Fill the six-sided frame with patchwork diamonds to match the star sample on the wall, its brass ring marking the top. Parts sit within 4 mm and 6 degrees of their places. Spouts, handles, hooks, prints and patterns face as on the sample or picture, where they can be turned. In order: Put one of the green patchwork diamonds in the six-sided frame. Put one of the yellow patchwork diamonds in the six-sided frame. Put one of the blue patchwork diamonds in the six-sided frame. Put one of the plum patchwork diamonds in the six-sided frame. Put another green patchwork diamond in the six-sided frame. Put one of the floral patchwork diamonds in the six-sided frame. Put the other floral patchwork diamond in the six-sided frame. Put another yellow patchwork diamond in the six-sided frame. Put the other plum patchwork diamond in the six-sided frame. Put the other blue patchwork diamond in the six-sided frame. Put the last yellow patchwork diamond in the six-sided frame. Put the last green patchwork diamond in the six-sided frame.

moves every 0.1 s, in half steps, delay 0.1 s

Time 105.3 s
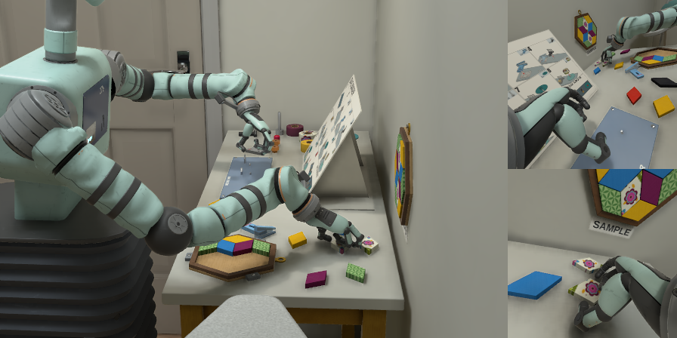C520 R543677615524589539585500448031t513510591i513570591m506536562e457643560 L493655705477591464416500554031t513491591i513431591m505463562e414618752

R498498499i500495500
Rt501505500i501495500
Ri501495500
Ri500495500
Rt499498500i500499500
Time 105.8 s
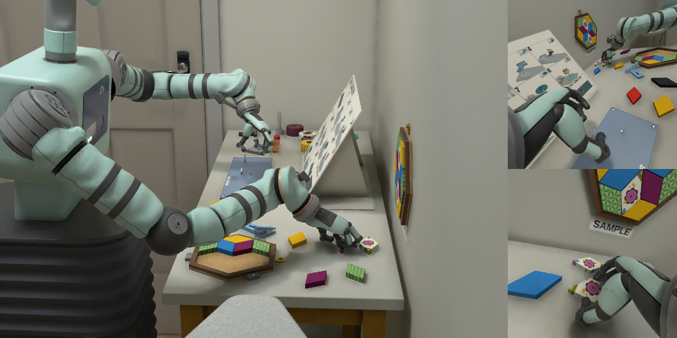C520 R543677615524589539585500448021t514515591i514562591m506536562e457643560 L493655705477591464416500554031t513491591i513431591m505463562e414618752

Rt499500499i500498499m500500499
Rt500503499i501496498m500500497
Ri500497499
R498490499t500505499i500496499m500500497
R498478499i501495499m500500497
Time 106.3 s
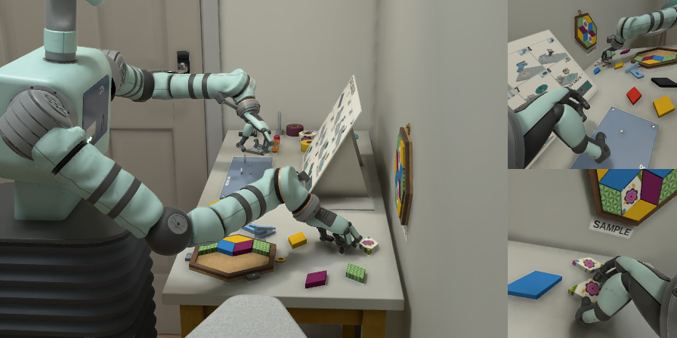C520 R543677615524589539585500448020t514516590i514561591m506536559e457643560 L493655705477591464416500554031t513491591i513431591m505463562e414618752

R495468497500498500500
R491464496500494500500t500503499m500500497
R482468494500486498500t500502499i500496499e502498473
R473476490500478498500t500501499i500497499m500501499
R468482487500472498500m500501501
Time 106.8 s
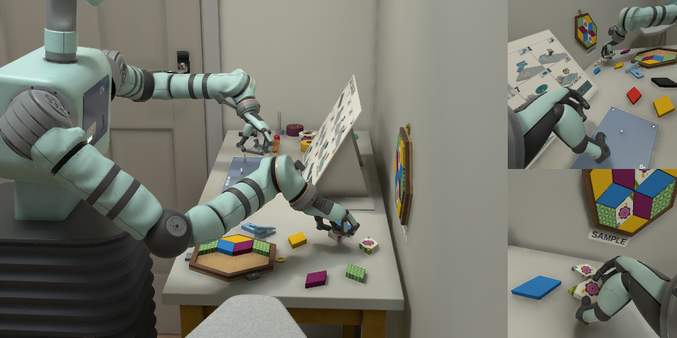C520 R541670615522589541589499455020t514516591i514561591m506536555e457642556 L493655705477591464416500554031t513491591i513431591m505463562e414618752

R464486486499468496500t500502499i501496499
R460490487499466496500
R460490487500464498500i501495499
R460492487501464498500t500503499m500500499
R460494487501464498500t500504499i501494498m500500498
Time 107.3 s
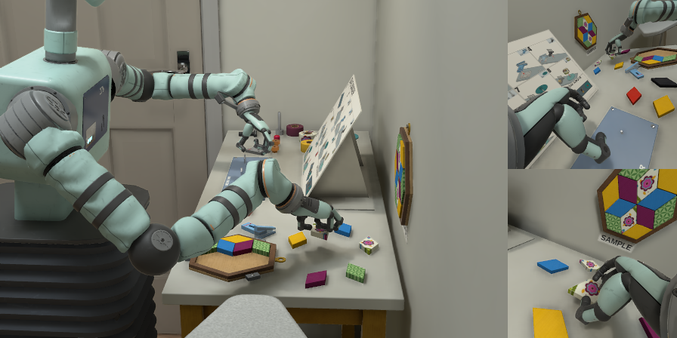C520 R530667611511589545599496485020t514516591i514561592m506537556e453643542 L493655705477591464416500554031t513491591i513431591m505463562e414618752

R458496488501464498500i500494498
R460496487501464496500m500500498e490480449
R459496485501462496500
R460498487501462498500
R462500487501464498500
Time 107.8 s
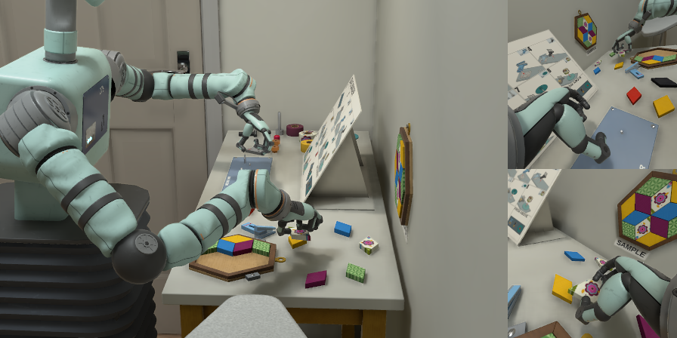C520 R519667608498589546598492520020t514516591i514561592m506537553e449640528 L493655705477591464416500554031t513491591i513431591m505463562e414618752

R460500487501464498500
R460500487501464498500
R460500487501464498500
R460502487502464500500
R460502487502464500500
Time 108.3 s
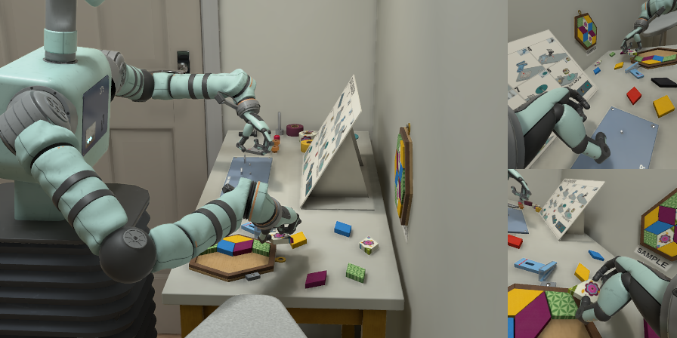C520 R507668605485588544585489552020t514516591i514561592m506537553e447634518 L493655705477591464416500554031t513491591i513431591m505463562e414618752

R460502487503464497500
R460500489503464497500
R464500488504466499500
R467502491504470499500
R474504494502478500500t499503499i501495499
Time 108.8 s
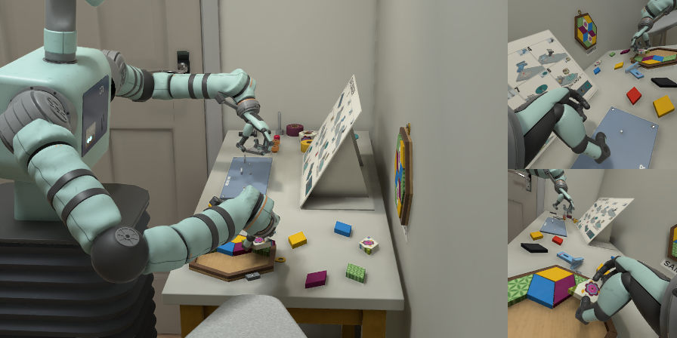C520 R497669602473588540563485576020t514516591i514561592m506537553e444632514 L493655705477591464416500554031t513491591i513431591m505463562e414618752

R482506494500484500500t499502499i501496499m500500501
R489504497t499501499i501497499m500500502
R496500499500496500500
Rm500500502
hold
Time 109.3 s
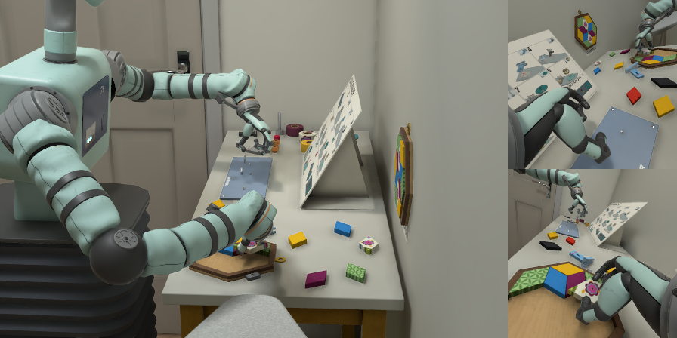C520 R494670601469588537555485582020t513516591i514561592m506537555e444632514 L493655705477591464416500554031t513491591i513431591m505463562e414618752

hold
R498498499
hold
R498500499
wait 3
R498500499503502503500
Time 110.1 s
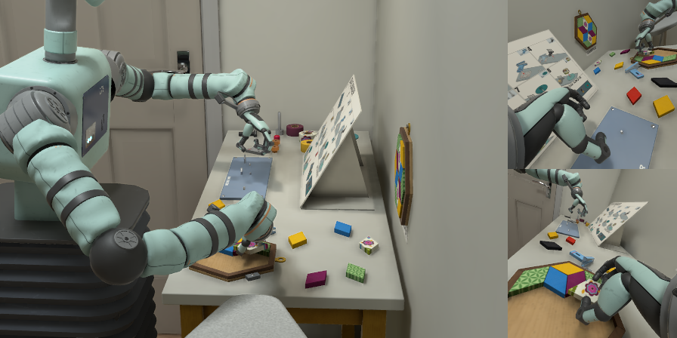C520 R493671601469588537555485582020t513516591i514561592m506537556e444633514 L493655705477591464416500554031t513491591i513431591m505463562e414618752

R500504498505502505500
R500506498
R498508499
R498510499
R498510500
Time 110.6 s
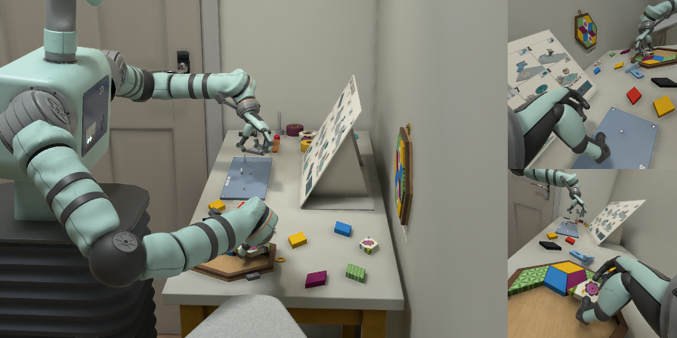C520 R494672601467586539556484581020t513516591i514561592m506537556e443634515 L493655705477591464416500554031t513491591i513431591m505463562e414618752

R498506500
R498502500
R500502500
hold
hold
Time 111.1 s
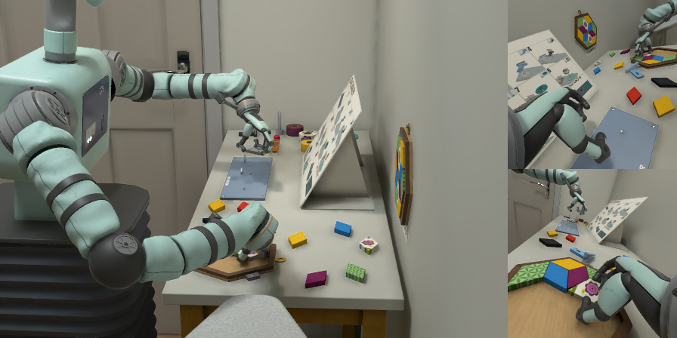C520 R494675601467586539556484581020t514516591i514561592m506537556e443635516 L493655705477591464416500554031t513491591i513431591m505463562e414618752

R498498500t500501500i500497499m500500501
R500496502i500499500
Rt500499500i500501500m500500499
Rt500499500i500502500m500500499
Rt500498500i500503500
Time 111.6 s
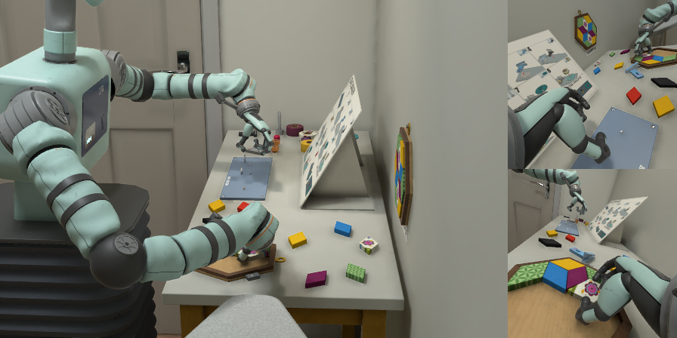C520 R494675601467586539556484581021t514516591i514561592m506537556e443635516 L493655705477591464416500554031t513491591i513431591m505463562e414618752

R498498500t499497500i500503500
Rt499497500i500503500
hold
R498492499t499498500i499504500m500500502
R498482499t500499500i499503500m500499504
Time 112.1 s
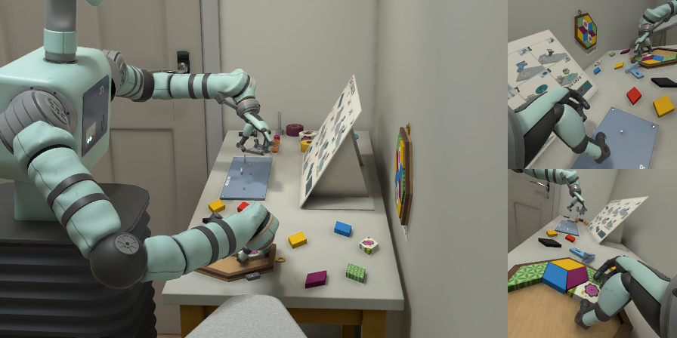C520 R494675602467586539556485581027t513512591i514565592m506537556e443635516 L493655705477591464416500554031t513491591i513431591m505463562e414618752

R502472500500502500500m500499504
R506468501500506502500m500500504
R515472501500514502500
R525478502500520500500
R534484504498526500500
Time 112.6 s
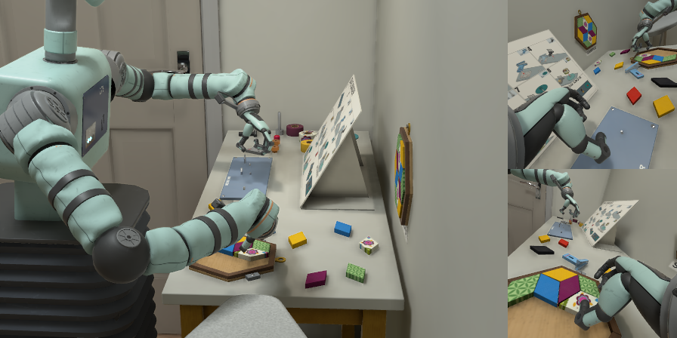C520 R497668602469586541562485577028t513511591i513568592m506537562e445632514 L493655705477591464416500554031t513491591i513431591m505463562e414618752

R541488507496532501500
R543490506496534501500m500500501
R545490506498534500500
R545492506498534500500
R543494506499536502500
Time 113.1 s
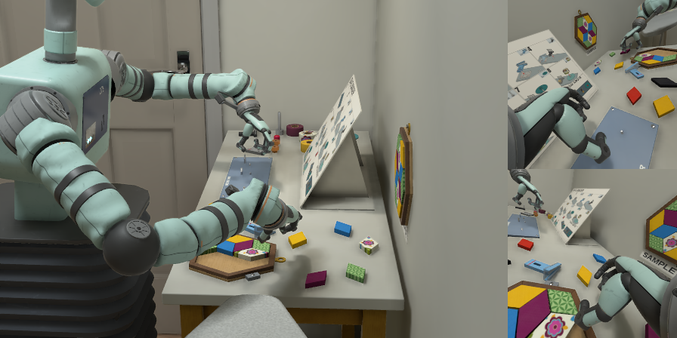C520 R510666604482587547583488555029t513511591i513568592m506537562e449630516 L493655705477591464416500554031t513491591i513431591m505463562e414618752

R543494508499536502500
R545494508498536500500
R543496506499536502500
R543498506499534502500
R545498508499534502500
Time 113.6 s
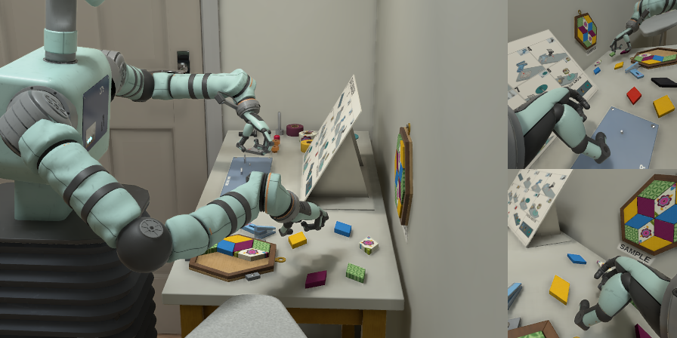C520 R523665607495587549597492524029t513511591i513568592m506537563e452632523 L493655705477591464416500554031t513491591i513431591m505463562e414618752

R543500508499536502500
R543502508499536502500
R543502508499536502500
R543502508499536502500
R543504508499534502500
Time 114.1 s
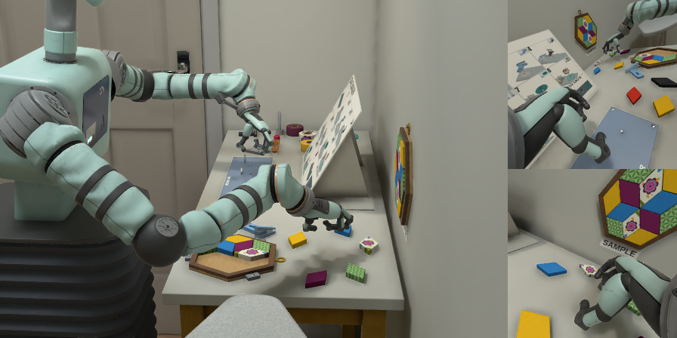C520 R536666610509587548599495491029t513511591i513568592m506537563e457636536 L493655705477591464416500554031t513491591i513431591m505463562e414618752

R543504508499534502500
R545506508499536502500
R543506508501536504500
R543508508501534504500
R541508507500532502500
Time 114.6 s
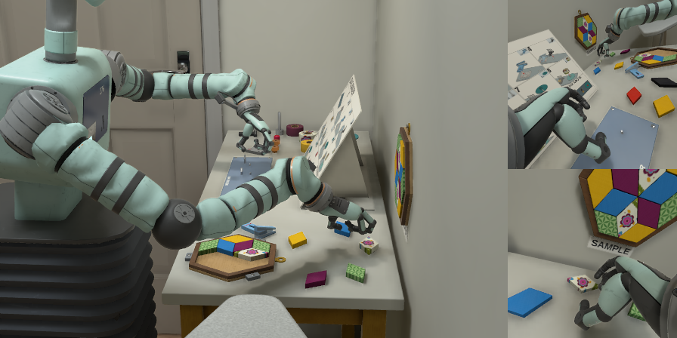C520 R550668612521588543591498459029t513511591i513568592m506537563e462636552 L493655705477591464416500554031t513491591i513431591m505463562e414618752

R534510506500530502500
R524514505500522502500
R515516503500514500500
R506512501500508500500
hold
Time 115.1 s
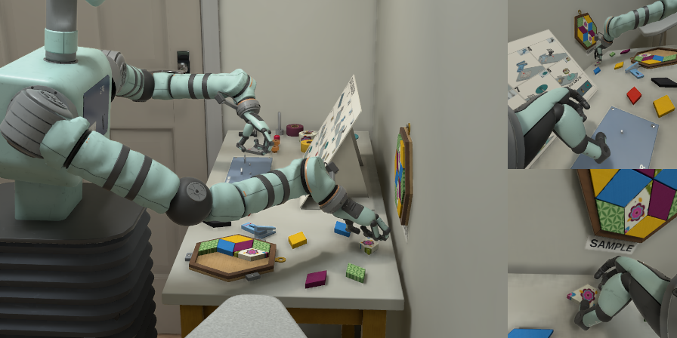C520 R558673614528588538580500441029t513511591i513568592m506537563e466631566 L493655705477591464416500554031t513491591i513431591m505463562e414618752

hold
hold
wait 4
R497504497
R497512497
R498514499
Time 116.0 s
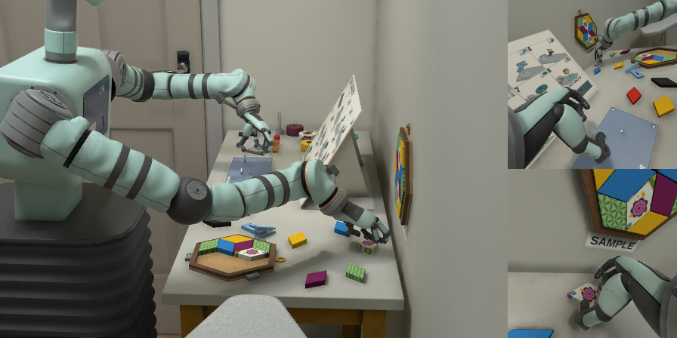C520 R558674614528588538580500440029t513511591i513568592m506537563e466631568 L493655705477591464416500554031t513491591i513431591m505463562e414618752

R498510499
R498504499
R496502499
hold
R498496499
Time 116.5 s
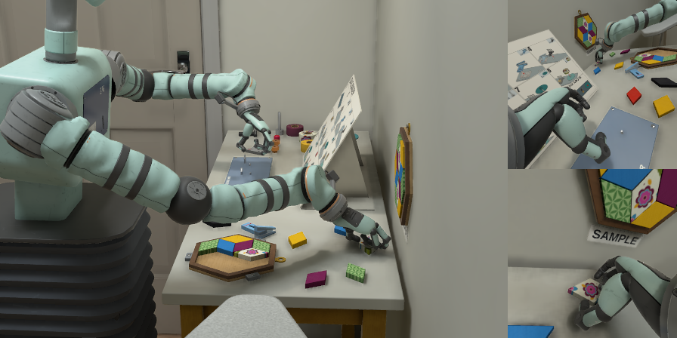C520 R558677614528588538580500440029t513511591i513568592m506537563e465631569 L493655705477591464416500554031t513491591i513431591m505463562e414618752

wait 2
Rt500503500i500497500
Rt500506500i500495500
Rt501505500i501495500
Ri501495500
Ri501495500
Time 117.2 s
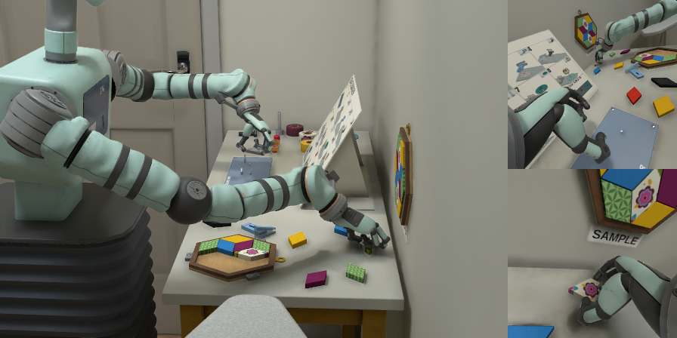C520 R558677614528588538580500440021t514516591i514563592m506537563e465631569 L493655705477591464416500554031t513491591i513431591m505463562e414618752

Rt499497499i500499499
Rt499500499i500498498m500500499
Rt499502499i500498498m500500497
R498494499i500497500
R498484499t500503500i500496500m500500497
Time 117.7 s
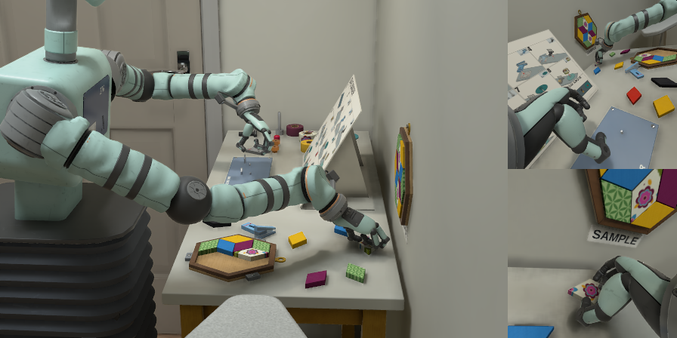C520 R558677614528588538580500440020t513516590i514561591m506537561e465631569 L493655705477591464416500554031t513491591i513431591m505463562e414618752

R495470497t501503499i501495499m500500497
R489462497500496500500t501502499i501496499
R480460494498490499500t500501499m500500497e498504467
R467468491498482499500m500500499
R456478490500476498500i500496499
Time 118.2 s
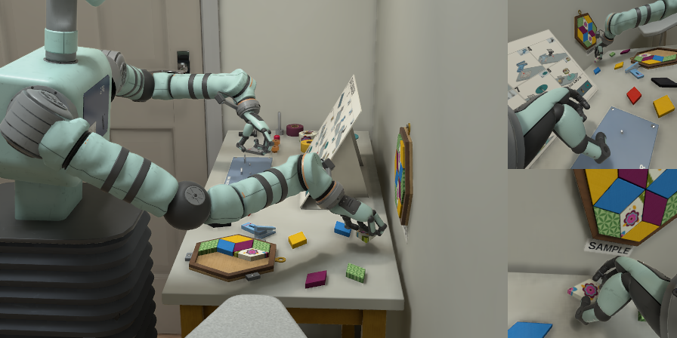C520 R555669613527588538583499445020t514516591i514561592m506537556e465632564 L493655705477591464416500554031t513491591i513431591m505463562e414618752

R446484490500470498500t499502500
R440486490500466498500t499503499i500495498m500500499
R438488488500466498500
R438492488500464498500t500504498i501494498m500500498e476508436
R438494490500464498500e476500436
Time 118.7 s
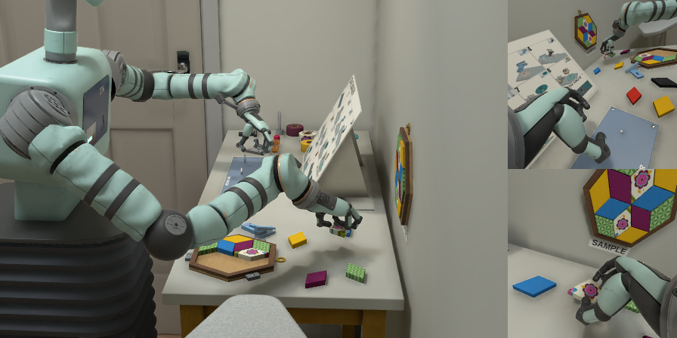C520 R540665611517588544596496471020t513516591i514560592m506537556e459639547 L493655705477591464416500554031t513491591i513431591m505463562e414618752

R438494490500464498500m500501498e475500440
R438496488501464498500e476498442
R438498488501464498500
R438498490501464498500
R438498490501464498500
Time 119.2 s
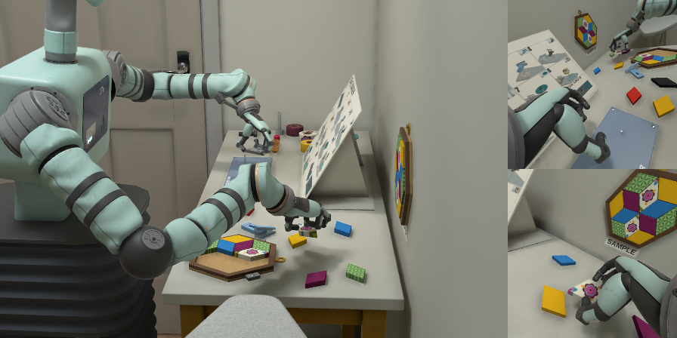C520 R523665608504588547600493505020t514516591i514561592m506538553e452639530 L493655705477591464416500554031t513491591i513431591m505463562e414618752

R438500488501464498500
R438500490501464498500
R438502490502464500500
R439502488502464500500
R440500490501466498500
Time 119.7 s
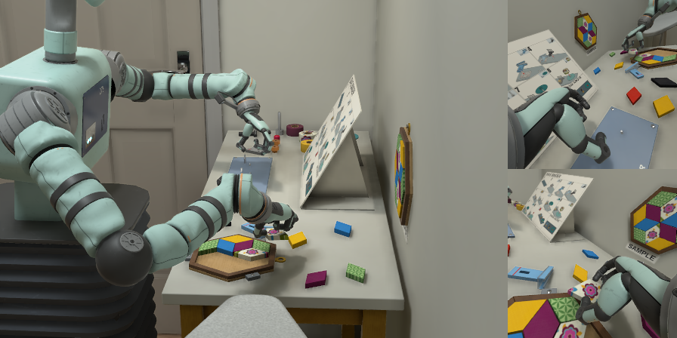C520 R505666606490588547592490538020t514516591i514561592m506538553e445635517 L493655705477591464416500554031t513491591i513431591m505463562e414618752

R438502490501464498500
R438504490504464499500
R440504490504464499500
R440504490501464498500
R440504492501466498500
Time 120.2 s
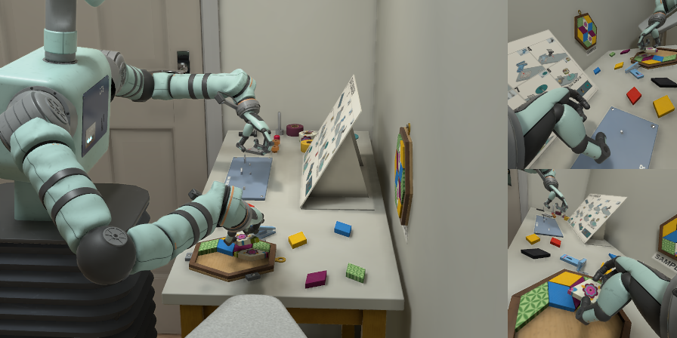C520 R488667603477588542574487566020t514516591i514561592m506538553e440629508 L493655705477591464416500554031t513491591i513431591m505463562e414618752

R447504492504470499500
R455506492504474499500
R468508495502480500500
R479508497500488500500t499502499i501496499
R489504498t499501499m500499501
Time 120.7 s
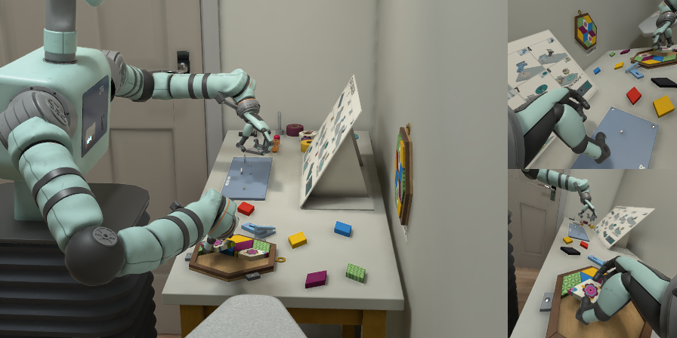C520 R476669601469587538556485581020t514516591i514561592m506538553e437628505 L493655705477591464416500554031t513491591i513431591m505463562e414618752

Rm500499502
Rm500499503
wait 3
R500498498
R500498500
hold
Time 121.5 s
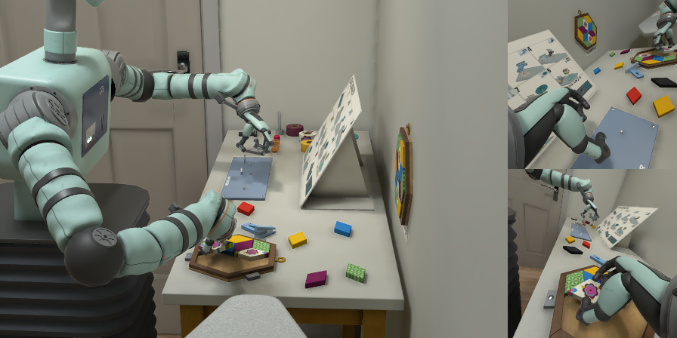C520 R475670601469587537555485582020t513516591i514560592m506537556e436628505 L493655705477591464416500554031t513491591i513431591m505463562e414618752

R498498499
hold
hold
R498500500499502504500
R498504500498506507500
R500508500
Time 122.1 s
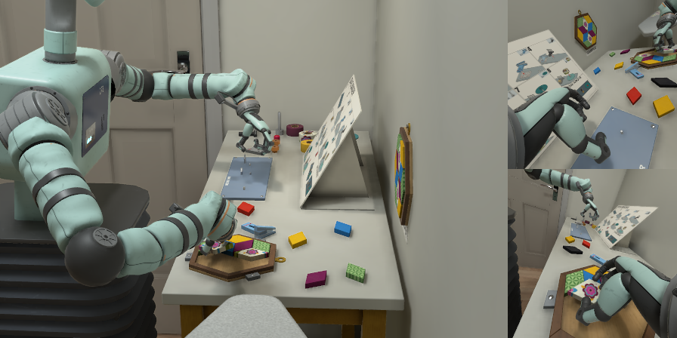C520 R475670601468587537556486582020t513516591i514560592m506537557e437628505 L493655705477591464416500554031t513491591i513431591m505463562e414618752

R498510500
R498510499
R498508499
R497506503
R495504505
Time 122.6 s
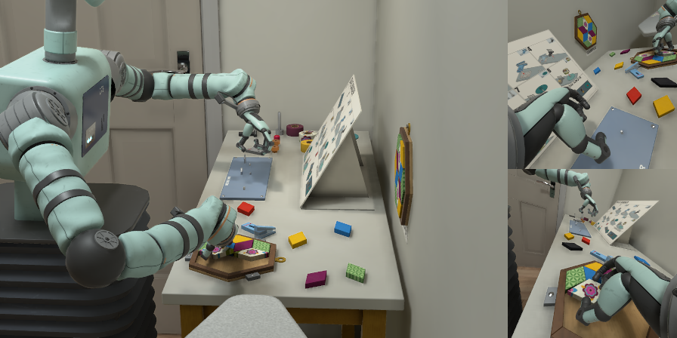C520 R475673601467587537558488581020t513516591i514560592m506537557e437630506 L493655705477591464416500554031t513491591i513431591m505463562e414618752

R497502503
hold
hold
R498498500t500501500i500497499
R500496502i500499500
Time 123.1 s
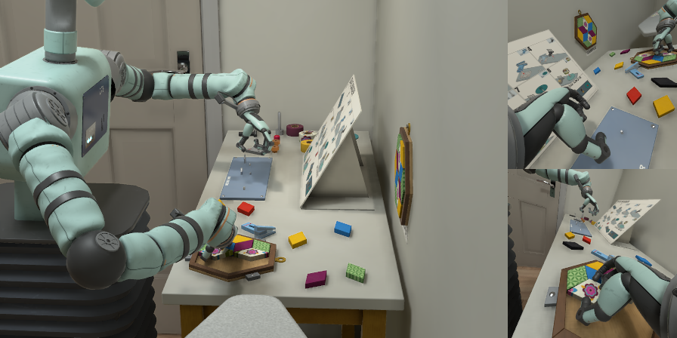C520 R475674602467587537558488581020t513516591i514560592m506537557e437630507 L493655705477591464416500554031t513491591i513431591m505463562e414618752

Rt500499500i500501500
Rt500498500i500502500
Rt500497500i500503500
Rt500497500i500505500m500500502
Rt500499500i499503500m500500504
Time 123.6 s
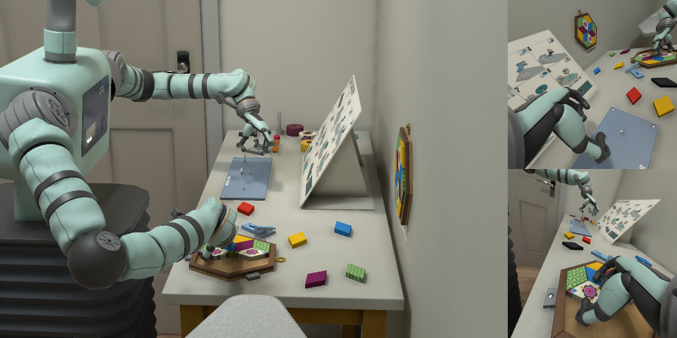C520 R475674603467587537558488581023t513514591i514562592m506537557e437631507 L493655705477591464416500554031t513491591i513431591m505463562e414618752

R498496499t500499500i499503500m500500504
R498488499t499498500i499503500m500500503
R498476500m500500502
R497466513498504500500
R496462528498506500500t501500500
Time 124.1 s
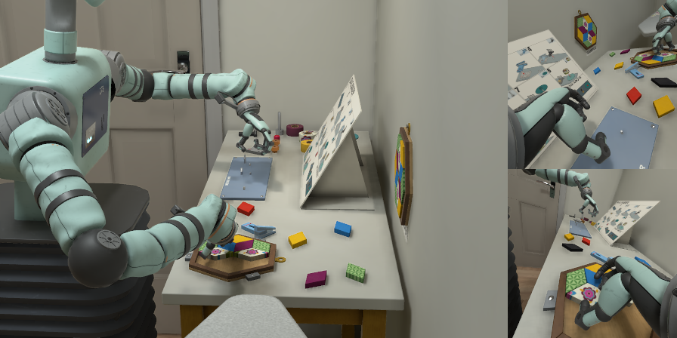C520 R475672603467587537558488581028t512511591i513567592m506537561e438629506 L493655705477591464416500554031t513491591i513431591m505463562e414618752

R496466550498512500500
R494478569496516501500
R491486584496520501500e532544564
R492490596496524501500e530556583
R493494600496526501500e529554596
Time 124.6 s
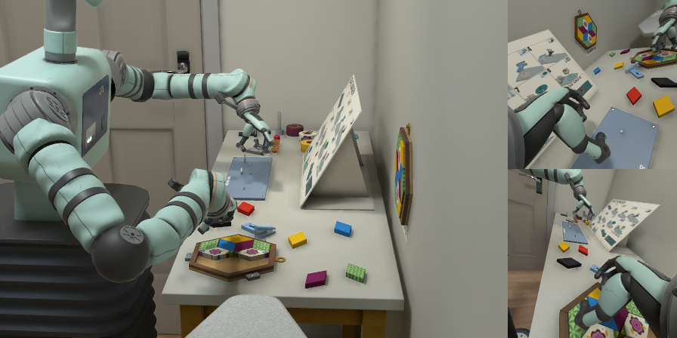C520 R474665619471588538568491573028t513511591i513568592m506537562e446633516 L493655705477591464416500554031t513491591i513431591m505463562e414618752

R493496600494524501500e525550605
R493500600495524503500e518544611
R491504601497526503500e511538615
R491506601496526501500
R493510598497524503500
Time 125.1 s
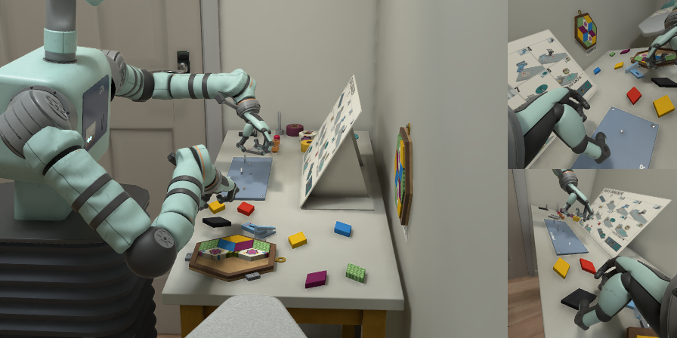C520 R473665647478589540583496555028t513511591i513568592m506537562e452646545 L493655705477591464416500554031t513491591i513431591m505463562e414618752

R492514586497522503500
R493518572496518501500
R495522548498512500500
R494526528498508500500
R495518512500504500500
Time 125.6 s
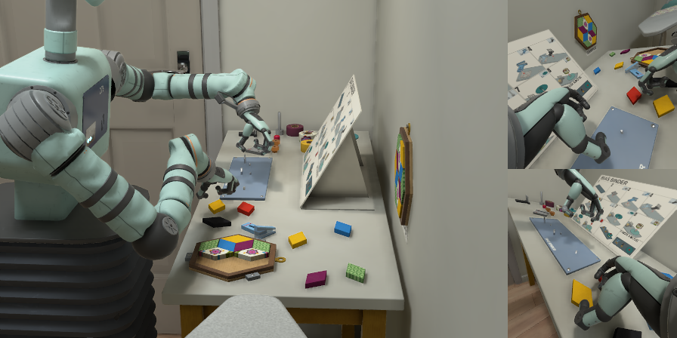C520 R472670670483590540592500539028t513511591i513568592m506537562e449650570 L493655705477591464416500554031t513491591i513431591m505463562e414618752

hold
hold
R500498498
hold
R498506499
